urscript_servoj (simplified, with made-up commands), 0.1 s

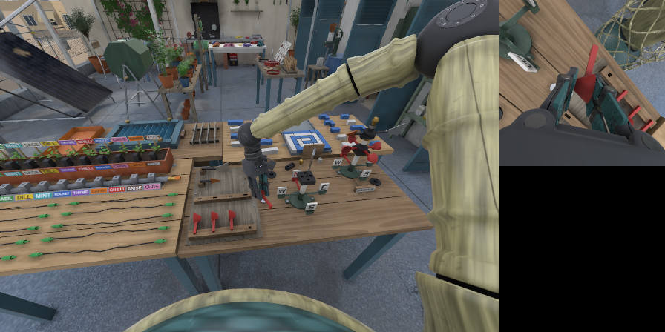R joints 124 17 45 109 -49 -69 25, 595 -41 132, -32 -18 -93, -60 80 5, 24. Torso joints 607. Base. Camera 134 -1 677, 75 0 -66, 1 -100 0
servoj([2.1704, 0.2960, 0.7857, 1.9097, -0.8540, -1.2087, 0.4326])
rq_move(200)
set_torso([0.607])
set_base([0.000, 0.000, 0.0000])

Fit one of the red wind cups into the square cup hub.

servoj([2.2197, 0.3350, 0.8051, 1.9518, -1.0198, -1.2758, 0.1118])
rq_move(210)
set_torso([0.608])
set_base([0.000, 0.000, -0.0001])
